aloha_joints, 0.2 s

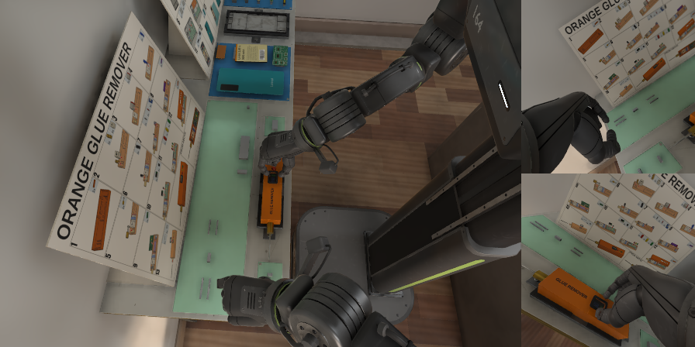R joints -12 11 -41 113 -24 -68 52, 346 -23 59, 1 12 -99, 100 -7 0, 9, tips 13 24 104, 13 55 106, 5 36 62, -8 34 56, -17 33 50. L joints -13 51 -22 127 19 -55 51, 383 220 128, 0 -20 -98, -100 0 0, 6, tips 15 -26 90, 15 -53 91, 5 -37 62, -9 -33 55, -18 -33 50. Torso joints 920. Base. Camera 369 298 687, 1 -45 -89, -100 -6 2
[-0.221, 0.896, -0.376, 2.218, 0.340, -0.954, 0.891, 0.08, 0.015, -0.026, 0.090, 0.015, -0.053, 0.091, 0.005, -0.037, 0.062, -0.009, -0.033, 0.055, -0.018, -0.033, 0.050, -0.201, 0.186, -0.723, 1.972, -0.412, -1.186, 0.911, 0.12, 0.013, 0.024, 0.104, 0.013, 0.055, 0.106, 0.005, 0.036, 0.062, -0.008, 0.034, 0.056, -0.017, 0.033, 0.050, 0.920, 0.000, 0.000, 0.000]

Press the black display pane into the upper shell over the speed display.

[-0.222, 0.896, -0.376, 2.219, 0.340, -0.954, 0.891, 0.08, 0.015, -0.026, 0.090, 0.015, -0.053, 0.091, 0.005, -0.037, 0.062, -0.009, -0.033, 0.055, -0.017, -0.033, 0.050, -0.202, 0.186, -0.723, 1.972, -0.413, -1.185, 0.912, 0.12, 0.035, 0.035, 0.101, 0.013, 0.075, 0.105, 0.005, 0.042, 0.077, -0.009, 0.034, 0.063, -0.017, 0.033, 0.053, 0.920, 0.000, 0.000, 0.000]
